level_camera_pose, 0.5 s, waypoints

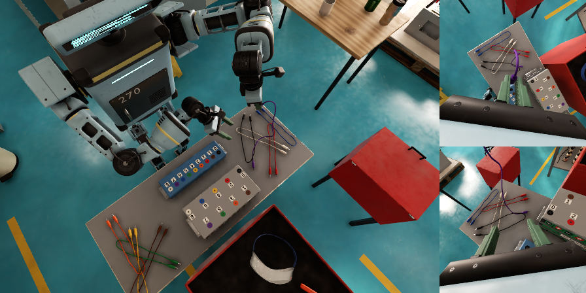R 56 900 454, 70 71 -10, -13 -2 -99, 60. L 152 714 467, 31 95 -3, -8 0 -100, 11. Base. Camera 1149, 1 92 39, 100 -2 0
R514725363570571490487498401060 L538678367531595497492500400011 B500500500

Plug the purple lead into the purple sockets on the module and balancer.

L535662368543586471444500417000
